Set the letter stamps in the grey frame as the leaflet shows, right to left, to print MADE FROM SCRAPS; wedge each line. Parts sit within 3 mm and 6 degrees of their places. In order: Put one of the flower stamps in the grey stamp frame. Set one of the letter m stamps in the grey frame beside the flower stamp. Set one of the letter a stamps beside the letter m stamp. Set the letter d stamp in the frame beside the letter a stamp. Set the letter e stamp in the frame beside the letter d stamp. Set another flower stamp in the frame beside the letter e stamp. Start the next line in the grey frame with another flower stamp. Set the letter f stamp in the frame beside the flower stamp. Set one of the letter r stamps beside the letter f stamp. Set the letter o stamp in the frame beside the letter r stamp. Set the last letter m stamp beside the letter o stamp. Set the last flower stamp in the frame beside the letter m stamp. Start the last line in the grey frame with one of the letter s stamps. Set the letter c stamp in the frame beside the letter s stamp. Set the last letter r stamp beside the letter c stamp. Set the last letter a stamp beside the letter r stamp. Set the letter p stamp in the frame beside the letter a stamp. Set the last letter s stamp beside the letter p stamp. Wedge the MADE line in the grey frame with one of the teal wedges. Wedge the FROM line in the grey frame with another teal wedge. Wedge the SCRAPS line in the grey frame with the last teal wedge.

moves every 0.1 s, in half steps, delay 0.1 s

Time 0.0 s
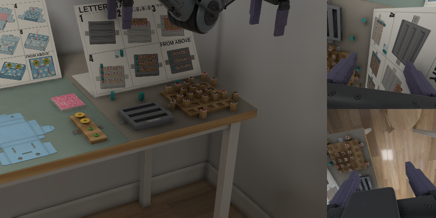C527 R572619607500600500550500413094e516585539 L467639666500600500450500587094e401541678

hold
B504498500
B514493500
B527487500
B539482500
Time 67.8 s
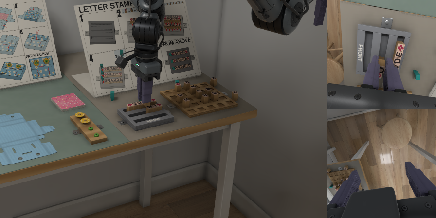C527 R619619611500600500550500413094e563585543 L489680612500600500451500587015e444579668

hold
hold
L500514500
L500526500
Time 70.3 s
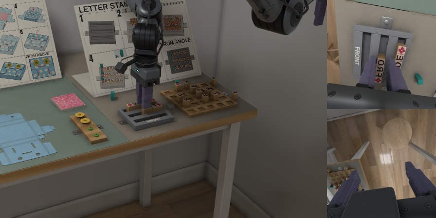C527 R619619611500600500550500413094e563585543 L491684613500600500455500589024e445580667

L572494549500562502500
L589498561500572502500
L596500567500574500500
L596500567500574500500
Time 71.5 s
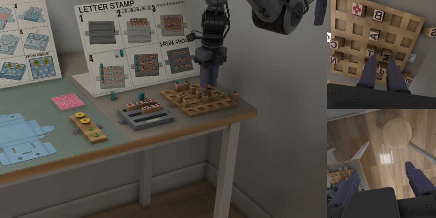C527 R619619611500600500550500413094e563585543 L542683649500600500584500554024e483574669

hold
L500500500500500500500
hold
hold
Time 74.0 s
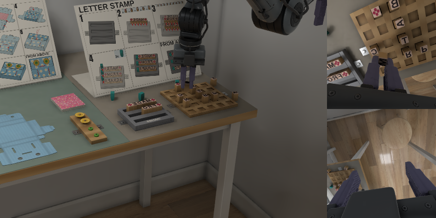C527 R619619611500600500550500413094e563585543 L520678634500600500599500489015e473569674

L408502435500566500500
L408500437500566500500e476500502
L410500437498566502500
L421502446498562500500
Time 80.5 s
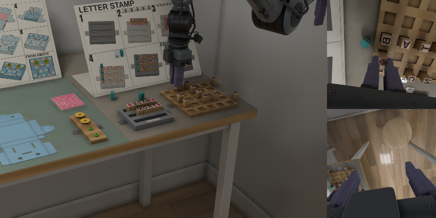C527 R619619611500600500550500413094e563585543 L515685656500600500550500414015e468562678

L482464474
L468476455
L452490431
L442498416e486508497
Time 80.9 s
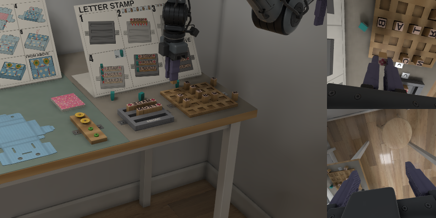C527 R619619611500600500550500413094e563585543 L510678649500600500550500414015e463558679

L436500408e490514495
L433500403e491520493
L431502401
L435502405
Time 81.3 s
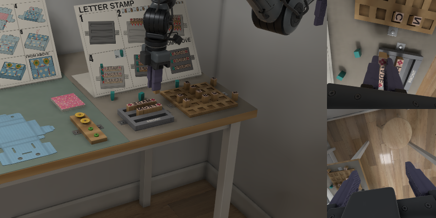C527 R619619611500600500550500413094e563585543 L495678628500600500550500414015e460562678

L442502416
L452504431
L467508451
L479510468
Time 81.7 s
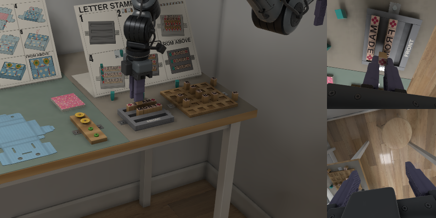C527 R619619611500600500550500413094e563585543 L483679610500600500550500414015e460569675

L489506485
L496502496
hold
hold
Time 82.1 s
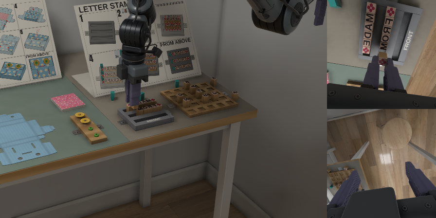C527 R619619611500600500550500413094e563585543 L481680607500600500550500414015e460572674

L500512500
L502524502
L502526500
L500524500
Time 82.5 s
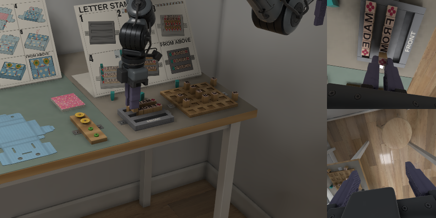C527 R619619611500600500550500413094e563585543 L481684607500600500550500414015e460573673

L500522502
L502518500
L502514500
L500512500
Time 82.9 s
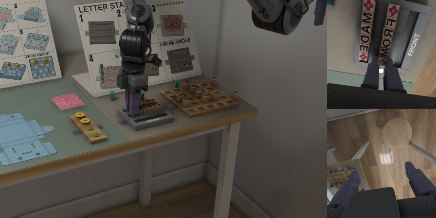C527 R619619611500600500550500413094e563585543 L482688607500600500550500414015e461575672

L500506502
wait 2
L502502500500500500510
L502502500500500500509
hold
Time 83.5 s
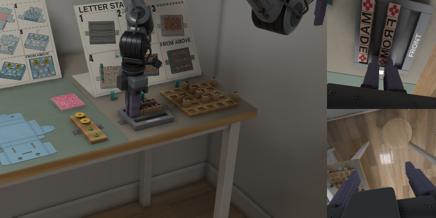C527 R619619611500600500550500413094e563585543 L482689608500600500550500413015e461576671

hold
L500500500
hold
L500490500
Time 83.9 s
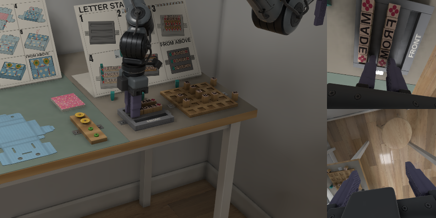C527 R619619611500600500550500413094e563585543 L482689608500600500550500414024e461576671

L500476500e503488506
L506468505500498500500
L517470510500492502500
L535480517500482502500
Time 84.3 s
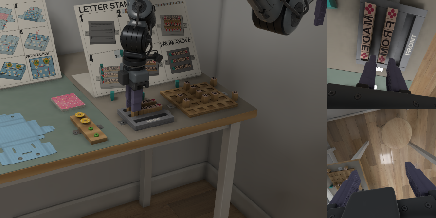C527 R619619611500600500550500413094e563585543 L483684608500600500552500414024e461573673

L558488526500470500500
L579494538500462500500
L596498545500456500500
L604500548502454500500
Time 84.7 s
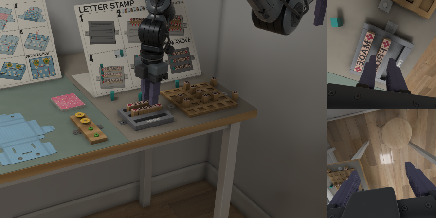C527 R619619611500600500550500413094e563585543 L497682615500600500571500430024e464572673

L606500550500454500500e551498493
L608500550500452500500
L610500553500452500500
L608500550500454500500
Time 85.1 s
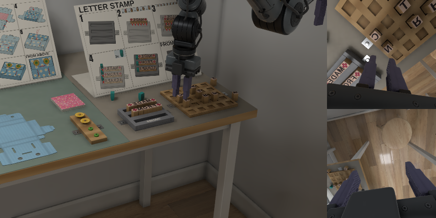C527 R619619611500600500550500413094e563585543 L524682628500600500593500464024e477572671

L606500550502454500500
L606500550502454500500
L606500550500454500500
L600500548500454500500
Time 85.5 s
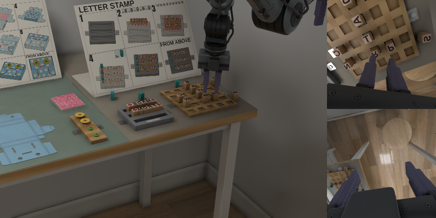C527 R619619611500600500550500413094e563585543 L545682638500600500600500495024e487574667

L587502540500458500500
L565508530502466498500
L542512522502476498500
L523510512500486500500
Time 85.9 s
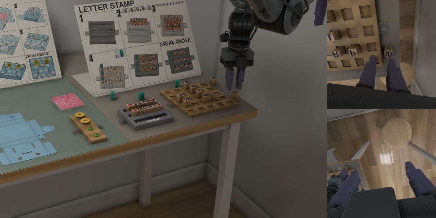C527 R619619611500600500550500413094e563585543 L562683646500600500597500525024e499575660

L510504505
hold
hold
L500514500
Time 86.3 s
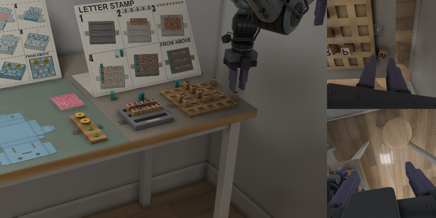C527 R619619611500600500550500413094e563585543 L564684647500600500596500528024e502576657

L500528500
L500532500
L500526502502500500484
L500516500
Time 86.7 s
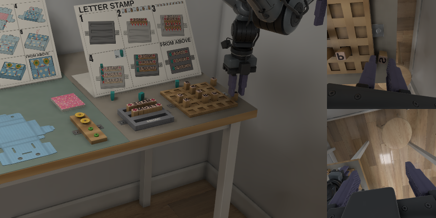C527 R619619611500600500550500413094e563585543 L564689647500600500596500528024e503578654

hold
hold
hold
hold
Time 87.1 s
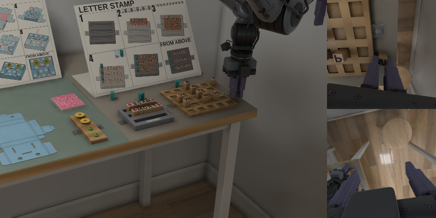C527 R619619611500600500550500413094e563585543 L564691647500600500596500528015e504579653

L500498500
L500486500e499488512
L500470500e496480520
L498456500500504500500
L491450493498510500500
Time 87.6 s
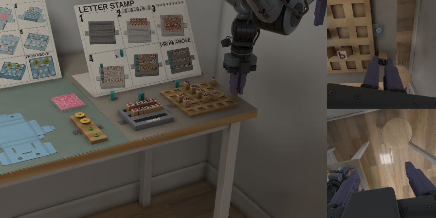C527 R619619611500600500550500413094e563585543 L564686647500600501596500528015e503577656

L471462483498520500500
L452476471500532500500
L430490457500546500500
L415498448500554502500
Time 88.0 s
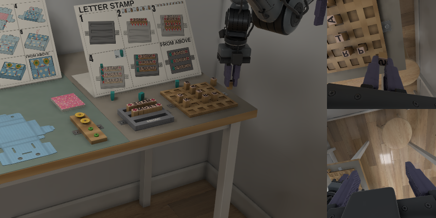C527 R619619611500600500550500413094e563585543 L556679642500600500600499508015e497573663

L405500443500556502500
L403500441498556500500
L401500440498556500500e458494520
L401502438500556500500e464496515
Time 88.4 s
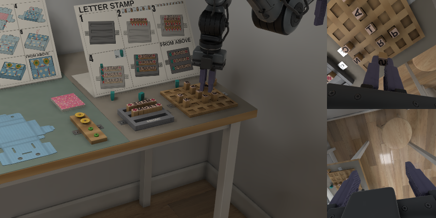C527 R619619611500600500550500413094e563585543 L535678629500600500594500465015e486572669

L401500438500558500500e469500509
L403500441500556502500
L416502450500552502500
L430506457500548500500
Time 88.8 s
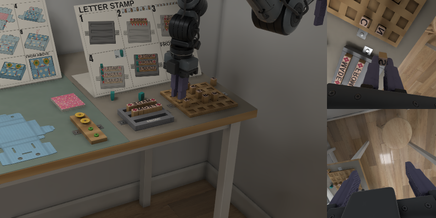C527 R619619611500600500550500413094e563585543 L513678616500600500570500429015e478572671

L449510469498536500500
L468510481498522500500
L487506491500512500500
L496502496
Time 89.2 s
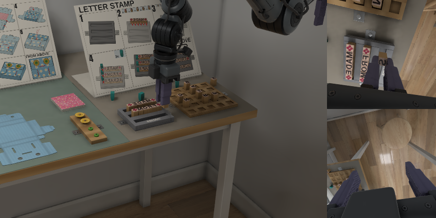C527 R619619611500600500550500413094e563585543 L503680610500600500551500414015e475574671

hold
hold
L500512502
L500524502
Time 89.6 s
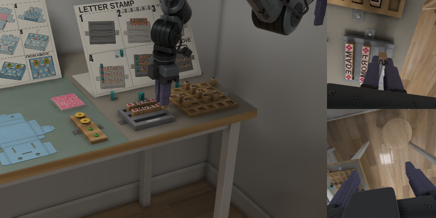C527 R619619611500600500550500413094e563585543 L503681610500600500550500413015e475574671

L500528500
L500524500
L502520500
L502518500
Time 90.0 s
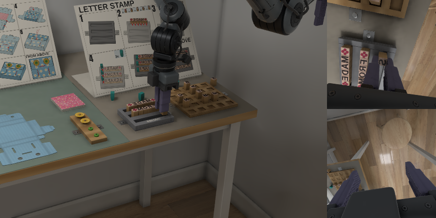C527 R619619611500600500550500413094e563585543 L504687610500600500550500413015e475577669

L502516502
L500510500
L500506500
hold
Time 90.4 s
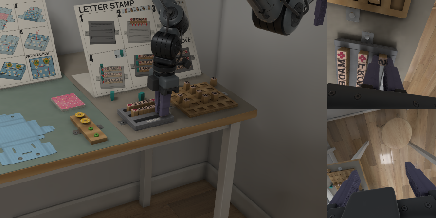C527 R619619611500600500550500413094e563585543 L504689610500600500550500413015e476578668

hold
L500502500500500500510
L500502500500500500509
hold
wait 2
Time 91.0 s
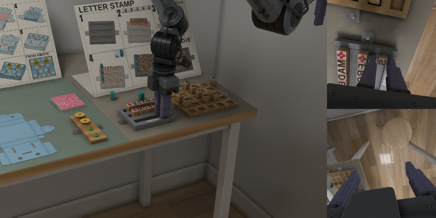C527 R619619611500600500550500413094e563586543 L504690610500600500550500413025e476578668

hold
L502490500
L502474500
L503468506
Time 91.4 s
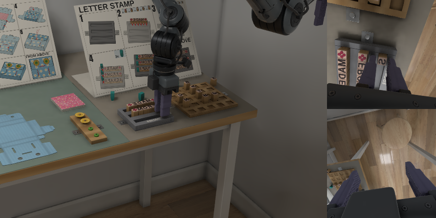C527 R619619611500600500550500413094e563585543 L504688610500600500550500413024e476577669

L505470515
L511478527e501476514
L522488542
L531494559
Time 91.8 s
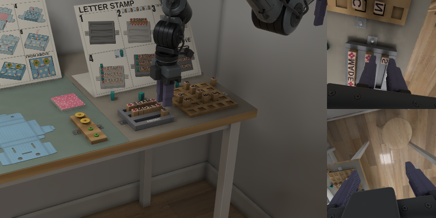C527 R619619611500600500550500413094e563586543 L506682614500600500550500413024e475573671

L533498573
L535502576
L532504565
L526508549
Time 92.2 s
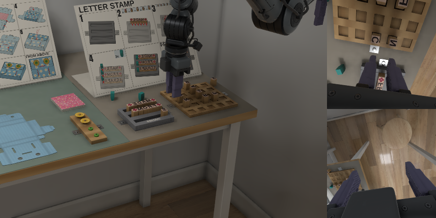C527 R619619611500600500550500413094e563586543 L513682630500600500550500413024e473567675

L517512534
L508510519
hold
hold
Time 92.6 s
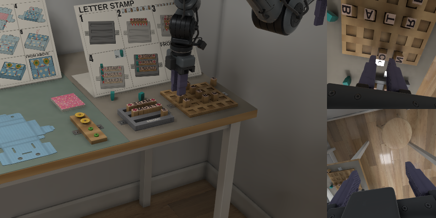C527 R619619611500600500550500413094e563586543 L516684637500600500550500413024e473566675

L500500500
hold
L500504500
L500512498500502500500
L498520498
L500524498
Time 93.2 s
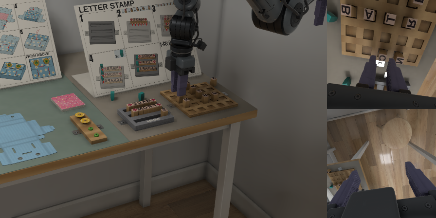C527 R619619611500600500550500413094e563586543 L516685637500600500549500413024e473567675

L500520500500500500484
L500510500
hold
hold
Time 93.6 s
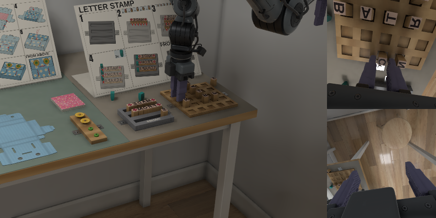C527 R619619611500600500550500413094e563586543 L516689636500600500549500413020e474569674

hold
hold
L500494502
L500482502
L498470498
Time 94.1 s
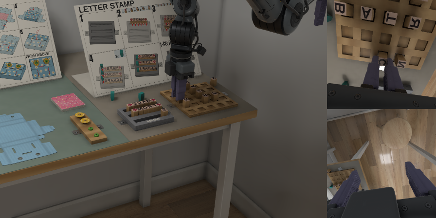C527 R619619611500600500550500413094e563586543 L516688636500600500549500413015e474569674

L497460494e497476510
L492460481
L479470464
L463484440
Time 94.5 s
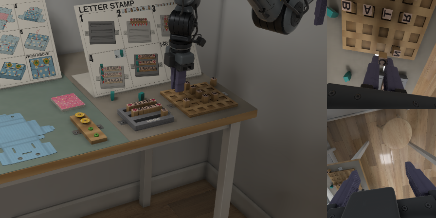C527 R619619611500600500550500413094e563585543 L515680633500600500549500413015e473565676

L451494419
L450500413500498500500
L455504419
L466506436
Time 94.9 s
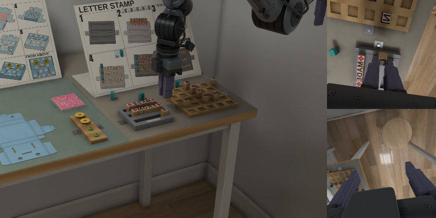C527 R619619611500600500550500413094e563585543 L505679616500600500550500413015e472569674

L476510458
L486510477
L495504491
hold
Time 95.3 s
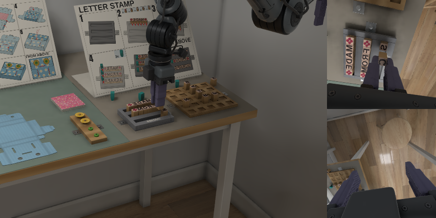C527 R619619611500600500550500413094e563585543 L500681608500600500550500413015e474574671

hold
hold
L500512500e508502499
L500524500
L500526500
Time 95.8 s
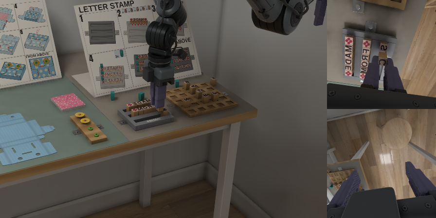C527 R619619611500600500550500413094e563585543 L500682608500600500550500413015e474575670

L500524502
L500520500
L500518500
L500516500
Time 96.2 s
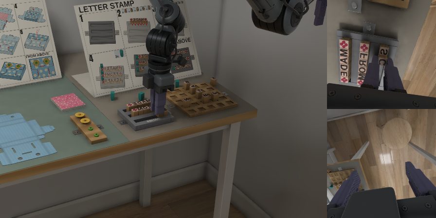C527 R619619611500600500550500413094e563585543 L500687608500600500550500413015e475577669

L502512500
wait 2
L500502500500500500510
L500502500500500500509
hold
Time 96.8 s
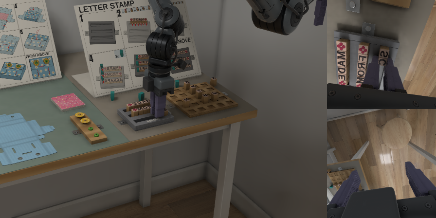C527 R619619611500600500550500413094e563585543 L500689608500600500550500413015e475578668

hold
L500496500
L500482500
L504470502
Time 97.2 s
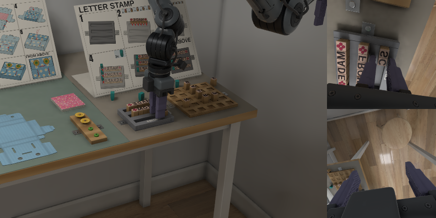C527 R619619611500600500550500413094e563585543 L500689608500600500550500413024e475578668

L511470509
L522474518
L539482532
L558490546
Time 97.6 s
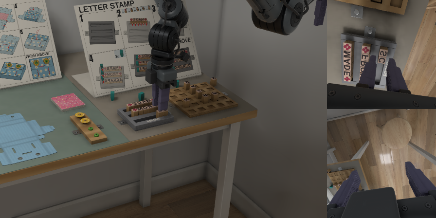C527 R619619611500600500550500413094e563585543 L503683610500600500550500413024e475575670

L573498559
L586500568500498500500e532478503
L592500571e538478500
L592500571
